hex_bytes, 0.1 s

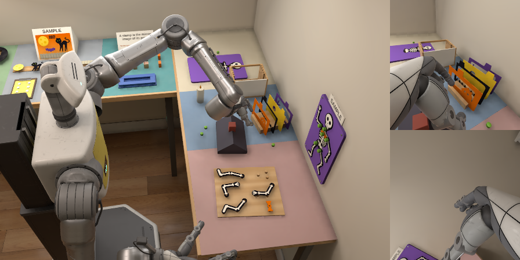R 55 938 438, 73 -3 68, 68 0 -73, 104, tips 9 -10 133, 25 112 135, 7 113 135, -11 113 131. L 232 1097 1046, 63 77 -5, -7 0 -100, 40, tips 13 -12 129, 16 -89 131, 7 -47 80, -11 -44 71. Base. Camera 1233, 0 75 66, 100 0 0

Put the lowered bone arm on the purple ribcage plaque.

80080080080080080000080080080080080080080080080080080080080392B8337F380D8179DB800800800800800800800800800800800800800800800
